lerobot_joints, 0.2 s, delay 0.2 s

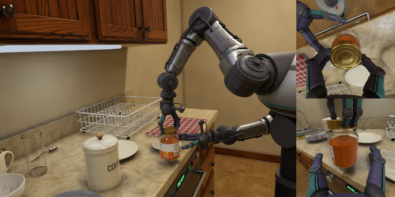R joints 32 -13 97 64 32 -3 -91, 239 272 77, 21 98 -7, 98 -21 0, 83, tips 0 -50 96, 8 49 97, -8 49 97. L joints 135 -3 -38 125 60 -32 -154, 243 315 132, 0 0 -100, -33 94 0, 52, tips 0 33 96, 8 -30 97, -8 -31 97. Torso joints 458. Camera -458 601 408, 94 -29 -21, -30 -95 -6
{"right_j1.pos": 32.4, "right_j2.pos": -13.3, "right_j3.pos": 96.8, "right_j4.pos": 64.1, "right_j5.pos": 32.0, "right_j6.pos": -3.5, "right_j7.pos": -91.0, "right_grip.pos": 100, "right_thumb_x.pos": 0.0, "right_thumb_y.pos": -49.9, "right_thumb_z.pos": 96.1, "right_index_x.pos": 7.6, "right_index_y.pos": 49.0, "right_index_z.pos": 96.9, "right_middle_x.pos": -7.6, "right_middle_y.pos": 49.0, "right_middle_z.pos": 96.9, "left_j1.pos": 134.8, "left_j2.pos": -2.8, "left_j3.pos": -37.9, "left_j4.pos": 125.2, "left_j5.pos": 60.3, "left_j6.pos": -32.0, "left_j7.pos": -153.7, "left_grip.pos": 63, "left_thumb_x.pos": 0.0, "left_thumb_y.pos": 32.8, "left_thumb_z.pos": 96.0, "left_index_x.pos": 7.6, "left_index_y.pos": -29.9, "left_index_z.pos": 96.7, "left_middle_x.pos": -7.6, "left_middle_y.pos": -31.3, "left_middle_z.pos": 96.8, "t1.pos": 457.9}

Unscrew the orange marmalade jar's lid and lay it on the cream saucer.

{"right_j1.pos": 33.8, "right_j2.pos": -16.5, "right_j3.pos": 95.5, "right_j4.pos": 58.9, "right_j5.pos": 32.4, "right_j6.pos": -5.6, "right_j7.pos": -89.8, "right_grip.pos": 100, "right_thumb_x.pos": 0.0, "right_thumb_y.pos": -49.8, "right_thumb_z.pos": 96.1, "right_index_x.pos": 7.6, "right_index_y.pos": 49.0, "right_index_z.pos": 96.9, "right_middle_x.pos": -7.6, "right_middle_y.pos": 49.0, "right_middle_z.pos": 96.9, "left_j1.pos": 137.2, "left_j2.pos": -7.3, "left_j3.pos": -32.7, "left_j4.pos": 129.3, "left_j5.pos": 62.6, "left_j6.pos": -30.0, "left_j7.pos": -150.7, "left_grip.pos": 45, "left_thumb_x.pos": 0.0, "left_thumb_y.pos": -4.6, "left_thumb_z.pos": 82.0, "left_index_x.pos": 7.6, "left_index_y.pos": 2.0, "left_index_z.pos": 86.8, "left_middle_x.pos": -7.6, "left_middle_y.pos": 1.8, "left_middle_z.pos": 86.8, "t1.pos": 458.0}
